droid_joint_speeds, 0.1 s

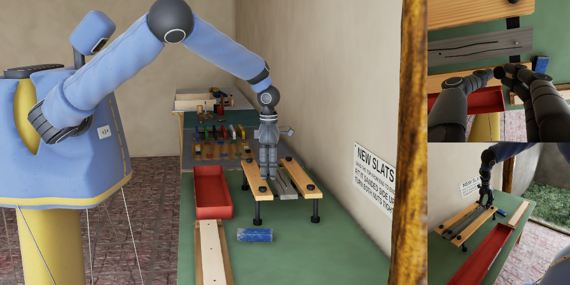R joints 126 18 -124 104 -61 27 -101, 748 -31 168, 0 0 -100, 8 -100 0, 16, tips 0 -21 176, 15 18 178, -15 16 177. Torso joints 598. Base. Camera 925 -1608 650, -22 95 -23, 97 22 -3

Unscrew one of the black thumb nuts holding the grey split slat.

[-0.09, 0.01, 0.18, 0.16, -0.12, -0.10, 1.34, 0.99, 0.000, 0.000, 0.000, 0.000, 0.000, 0.000, 0.000, 0.000, 0.000, 0.000, 0.000, 0.000, 0.00]
